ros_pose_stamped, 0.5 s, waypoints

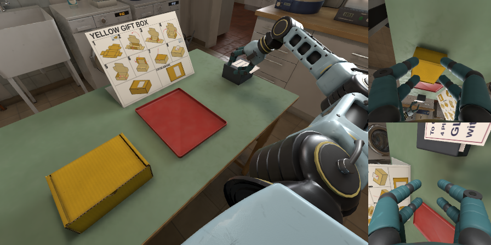R 418 -689 128, 64 2 -77, -77 -10 -64, 26, tips 19 -21 131, 19 21 131, -19 21 131, -19 -21 131. L 410 178 200, -2 -42 -91, 98 18 -11, 35, tips 19 25 131, 19 -26 131, -19 -26 131, -19 25 131. Base. Head -46 47. Camera 108 -58 493, 48 -49 -73, -71 -70 0
right_pose: {position: {x: 0.4184, y: -0.6891, z: 0.1281}, orientation: {x: -0.699, y: 0.630, z: -0.244, w: 0.236}}
right_gripper: {position: 0.0259}
right_thumb: {thumb_x: 0.0187, thumb_y: -0.0212, thumb_z: 0.1311}
right_index: {index_x: 0.0186, index_y: 0.0209, index_z: 0.1309}
right_middle: {middle_x: -0.0186, middle_y: 0.0208, middle_z: 0.1308}
right_ring: {ring_x: -0.0186, ring_y: -0.0212, ring_z: 0.1313}
left_pose: {position: {x: 0.4097, y: 0.1778, z: 0.2005}, orientation: {x: 0.617, y: 0.757, z: -0.175, w: 0.127}}
left_gripper: {position: 0.0348}
left_thumb: {thumb_x: 0.0186, thumb_y: 0.0254, thumb_z: 0.1310}
left_index: {index_x: 0.0186, index_y: -0.0256, index_z: 0.1307}
left_middle: {middle_x: -0.0186, middle_y: -0.0256, middle_z: 0.1309}
left_ring: {ring_x: -0.0186, ring_y: 0.0252, ring_z: 0.1314}
base: {forward: 0.0000, left: 0.0000, turn_left: 0.000}
head: {pan: -0.796, tilt: 0.821}

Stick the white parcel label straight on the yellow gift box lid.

right_pose: {position: {x: 0.4147, y: -0.6969, z: 0.1269}, orientation: {x: -0.669, y: 0.662, z: -0.237, w: 0.239}}
right_gripper: {position: 0.0257}
right_thumb: {thumb_x: 0.0187, thumb_y: -0.0207, thumb_z: 0.1314}
right_index: {index_x: 0.0186, index_y: 0.0210, index_z: 0.1311}
right_middle: {middle_x: -0.0186, middle_y: 0.0209, middle_z: 0.1310}
right_ring: {ring_x: -0.0186, ring_y: -0.0211, ring_z: 0.1315}
left_pose: {position: {x: 0.4099, y: 0.1788, z: 0.2002}, orientation: {x: 0.617, y: 0.757, z: -0.175, w: 0.128}}
left_thumb: {thumb_x: 0.0186, thumb_y: 0.0250, thumb_z: 0.1310}
left_middle: {middle_x: -0.0186, middle_y: -0.0257, middle_z: 0.1309}
left_ring: {ring_x: -0.0186, ring_y: 0.0259, ring_z: 0.1313}
base: {forward: 0.0000, left: -0.0019, turn_left: -0.002}
